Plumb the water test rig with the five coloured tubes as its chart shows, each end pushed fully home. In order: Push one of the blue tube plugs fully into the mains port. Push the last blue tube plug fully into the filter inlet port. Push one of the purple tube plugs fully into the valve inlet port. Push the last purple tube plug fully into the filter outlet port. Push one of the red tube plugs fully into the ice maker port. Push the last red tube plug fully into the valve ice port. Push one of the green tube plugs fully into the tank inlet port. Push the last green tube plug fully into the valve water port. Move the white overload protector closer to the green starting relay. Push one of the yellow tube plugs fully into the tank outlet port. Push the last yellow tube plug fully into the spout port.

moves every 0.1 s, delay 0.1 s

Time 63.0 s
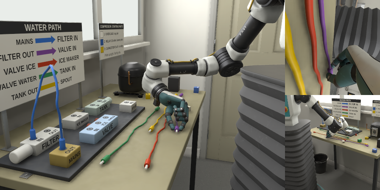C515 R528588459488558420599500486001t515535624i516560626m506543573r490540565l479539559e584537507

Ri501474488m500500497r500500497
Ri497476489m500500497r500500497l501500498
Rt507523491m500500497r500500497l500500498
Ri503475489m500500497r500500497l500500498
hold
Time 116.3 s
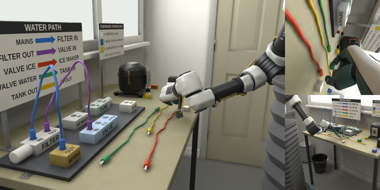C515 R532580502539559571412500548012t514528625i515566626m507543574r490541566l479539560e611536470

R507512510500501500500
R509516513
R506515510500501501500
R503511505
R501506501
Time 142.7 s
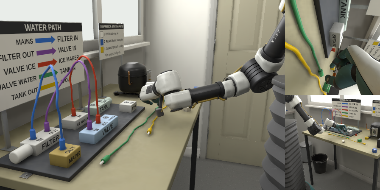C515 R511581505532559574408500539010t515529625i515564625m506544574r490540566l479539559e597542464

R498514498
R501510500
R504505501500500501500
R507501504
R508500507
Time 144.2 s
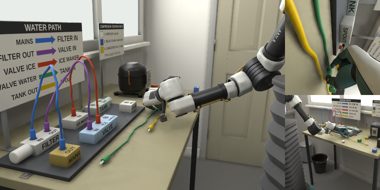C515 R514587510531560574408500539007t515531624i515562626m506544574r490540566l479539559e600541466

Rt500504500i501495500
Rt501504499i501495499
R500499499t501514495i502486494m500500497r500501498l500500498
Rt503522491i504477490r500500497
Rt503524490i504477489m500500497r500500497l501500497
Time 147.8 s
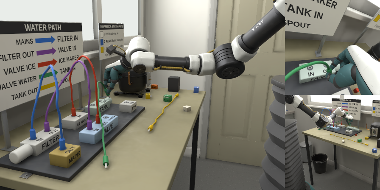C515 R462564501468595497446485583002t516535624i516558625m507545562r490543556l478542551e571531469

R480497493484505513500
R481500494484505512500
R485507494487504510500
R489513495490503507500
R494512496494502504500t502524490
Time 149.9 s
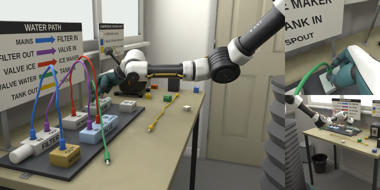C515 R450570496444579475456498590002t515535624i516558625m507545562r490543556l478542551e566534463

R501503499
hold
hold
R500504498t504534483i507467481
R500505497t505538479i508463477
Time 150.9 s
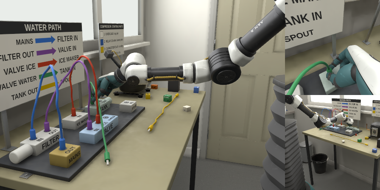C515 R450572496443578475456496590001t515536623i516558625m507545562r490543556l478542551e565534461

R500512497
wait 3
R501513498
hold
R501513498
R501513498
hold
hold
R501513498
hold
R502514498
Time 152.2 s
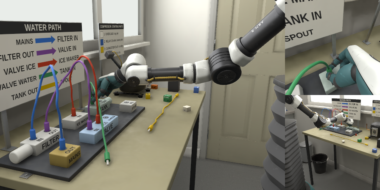C515 R450573496442578475456496590001t516536623i516558625m507545562r490543556l478542551e565534461

hold
hold
hold
R501507498
R500504498t503530486i506469484
R500500498t501511496i502489496
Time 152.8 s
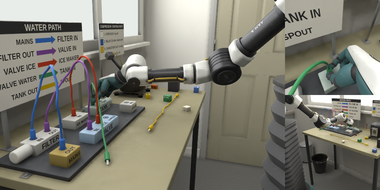C515 R450574496443578475456496590000t516536623i516558625m507545562r490543556l478542551e566535461

R500498498t500499500i500501500
R500498498t500497500i500503500
Rt500496500i499504500
R501497498t500494500i499506500m500499505r500498504l500499504
R503496499i499505500m500499504r500499504l500499503
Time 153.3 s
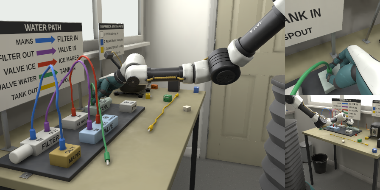C515 R450574496444579475456498590006t516533624i516562625m507545562r490543556l478542551e566535461

R514493500502497500500i499502500m500499508r500498507l501498506
R525491499504493500500t500499501m500500505l500499503
R531491490506487499500m500501504r500500504l500500503
R529492478507483499500m500500502r500500502l500500502
R526494468507481499500i500501500m499500502r500500502
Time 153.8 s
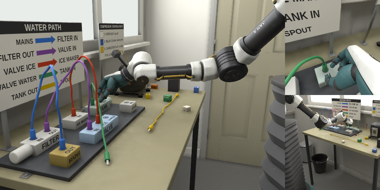C515 R458571495447580474449494585012t515528624i515566625m507544571r490540563l478540557e576533469

R523495462506480498500i500501500m499500502r500500502
R521496457505480497500m500500502l501500501
R519495454505480498500m500500502r500500501
R519495452505480498500i500499500
R518495449504480498500
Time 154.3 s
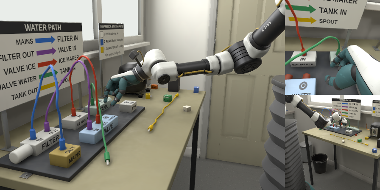C515 R469570476459585467423487563013t515528625i515567626m506544574r490541566l479539559e589528478

R517495447503480498500
R515496446503480499500
R512497446503480500500
R509499447503480501500
R505501449503480501500
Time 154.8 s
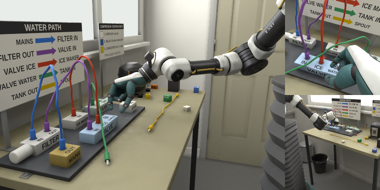C515 R478568451473588461407486533012t515528625i515566626m506544574r490540566l479539559e594531476

R501503453503481501500
R496504456504481500500
R493506458504481500500
R491507457504481500500
R491509458503481500500
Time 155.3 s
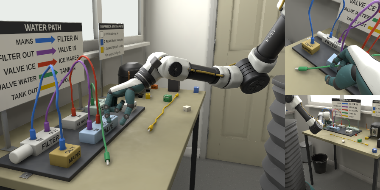C515 R478570428485590460401484500012t515528625i515566626m506544574r490540566l479539559e588543460

R492512462502483501500
R494514470502487501500
R497510482501492500500
hold
hold
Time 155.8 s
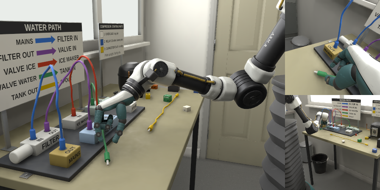C515 R475577411495592460405484475012t515528625i515566626m506544574r490540566l479539559e579550444

R502499500
hold
R501504497
R501512493499500500500
R501519491
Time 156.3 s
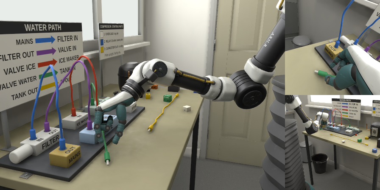C515 R475577411495592460405484475012t515528625i515566626m506544574r490540566l479539559e579550444

R500521491499500500500
R500516494
R500509497
hold
R500500499
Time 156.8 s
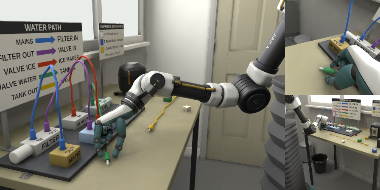C515 R475586408495591459405484475012t515528625i515566626m506544574r490540566l479539559e580552439

Rt499506500i500494500
hold
Ri500494500
Rt500505500i501494500
Rt500503500i500499500
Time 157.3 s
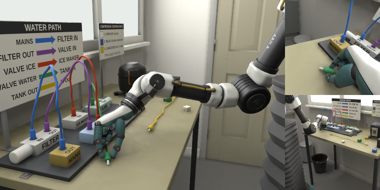C515 R474586408495591459405484475004t515533625i515561626m506544574r490540566l479539559e579552439

Rt501509497i502490497m500500499r500500499
Rt501518493i503481492m500500497r500500497l500500497
Rt502522491i504478490
Rt501514495i502486495m500500497r500500497l501500497
Rt501512496i502489496m500500497r500500497l501501498
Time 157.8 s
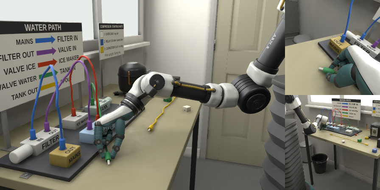C515 R474586408495591459405484475001t515535624i516558625m506544572r490540564l479540557e579552439

Rm500500497l501501498
Rm500500497r500500497l500500498
Ri502488496m500500497l500500498
Rm500500497r500501497l500500498
hold
Rm500500497r500501498l500501498
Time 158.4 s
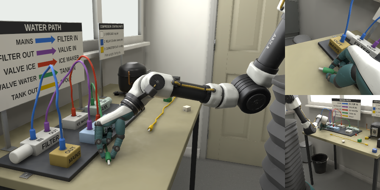C515 R474586408495591459405484475002t515534624i516559625m506544566r490541558l479540553e579552439

hold
Rm500501497r500501498
hold
hold
R500499499
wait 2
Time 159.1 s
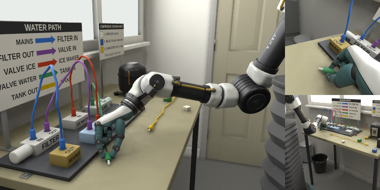C515 R474586408495591459405484475003t515534624i516559625m506545563r490542556l478541551e579552439

hold
R504488503504499502500
R507478508508497505500
R510475514512495508500
R512481518515494509500
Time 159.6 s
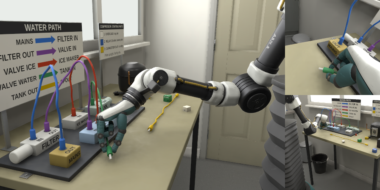C515 R476582411492593465406481472003t515534624i516559625m506545563r490542556l478541551e581552440

R511486520516493509500
R509487521517493510500
R505486523517493510500
R503486525516493510500
R499484527516492510500
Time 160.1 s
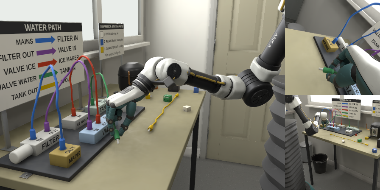C515 R479575423479597490414477455003t515534624i516559625m506545563r490542556l478541551e587550449

R498485530516492510500
R497485533516493509500
R498487535517493509500
R499489534517493508500
R499491533517493508500
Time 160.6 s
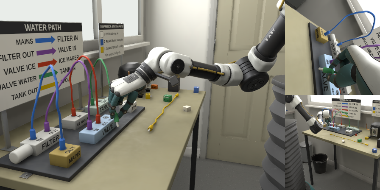C515 R478568440463592513424479438003t515534624i516559625m506545563r490542556l478541551e589541464

R497492530517493508500
R494492525517492508500
R491493520517492509500
R488494517517492509500
R486496514517493509500
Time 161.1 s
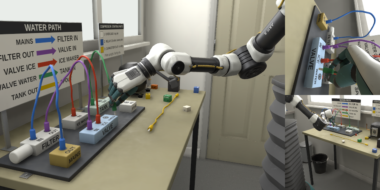C515 R475564454448579532436489424003t515534624i516559625m506545563r490542556l478541551e591532474

R484499511516494509500
R485508507514495508500
R488514504510496506500
R494512501506497503500
hold
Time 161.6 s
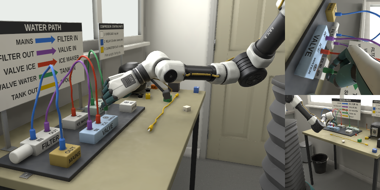C515 R467567459436563543444499417003t515534624i516559625m506545563r490542556l478541551e589538468

hold
hold
R500499499
hold
R500499499499500501500
R501500499498500502500
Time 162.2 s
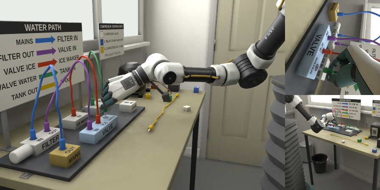C515 R467568459435562543445500417003t515534624i516559625m506545563r490542556l478541551e589539467

R502502499497500502500
R502504499497500501500
R501504499498500501500
R501505499
R501506499
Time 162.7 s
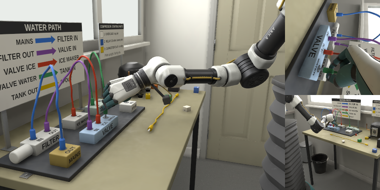C515 R467570459433562541445495417003t515534624i516559625m506545563r490542556l478541551e591539467

R500505499
R500504500t502513496i502487495r499501500
Rt503515495i503484494
Rt503518494i503482493
Rt503520493i503480492
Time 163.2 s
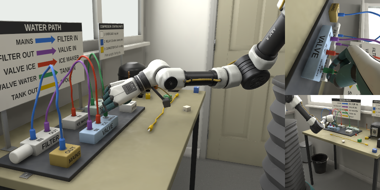C515 R467572459433562541445495417002t514535624i517559625m506545563r490543556l478541551e591540466

Rt503522491i503477490
Rt503525490i504475489
hold
Rt503524490
hold
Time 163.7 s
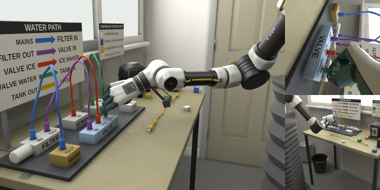C515 R467572459433562541445495417001t514536624i516559625m506545562r490543556l478541551e591540466

hold
R501501500t505528487i506470485
R501503500t506537480i508462477
R501506501t507538479i509461476
R502508502t507538479i509460476
R502509503i509460475
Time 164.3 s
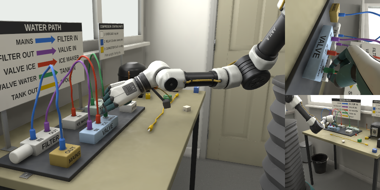C515 R467573459433562541445495417000t513537623i516559625m506545562r490543556l478541551e591540466

R502510503
hold
R501507502
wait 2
R501504501
R501501500t506528487i507467483
